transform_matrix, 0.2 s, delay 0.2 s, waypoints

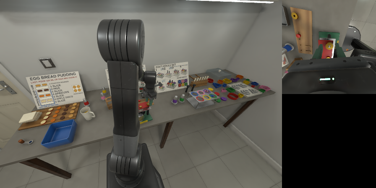R 399 -221 160, 0 0 -100, -97 -25 0, 42. Base. Camera -87 -24 685, 74 -20 -65, -27 -96 0
matrix: 0.251 -0.968 -0.002 0.399 -0.968 -0.252 0.004 -0.221 -0.005 0.001 -1.000 0.160; gripper: 0.042
base: 0.000 0.000 0.000

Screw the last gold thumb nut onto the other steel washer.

matrix: 0.653 -0.757 -0.004 0.461 -0.757 -0.653 0.004 -0.243 -0.005 0.000 -1.000 0.181; gripper: 0.041
base: 0.000 -0.001 0.000
